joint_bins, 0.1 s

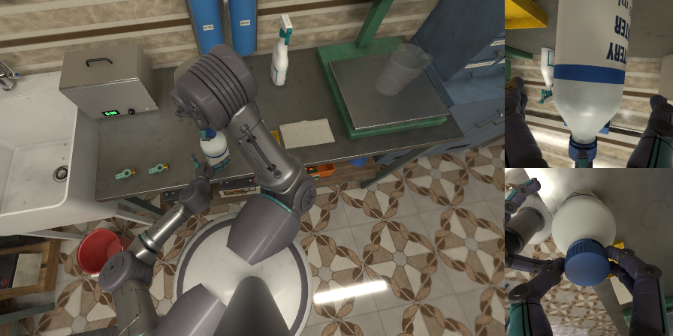R joints 148 0 -13 113 1 -37 50, 308 -253 215, -3 -10 -99, 48 -88 8, 31, tips 0 -24 95, 8 18 97, -8 19 97. L joints 58 -2 85 94 6 42 150, 285 -210 139, 42 -80 -42, 89 46 0, 83, tips 0 58 91, 8 -56 92, -8 -56 92. Torso joints 375. Camera 12 -46 788, 21 -30 -93, -82 -57 0

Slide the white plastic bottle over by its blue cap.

128 127 127 128 129 128 130 97 128 126 128 128 128 128 128 130 128 128 119 128 111 130 120 126 255 128 127 128 128 128 128 128 128 128 128
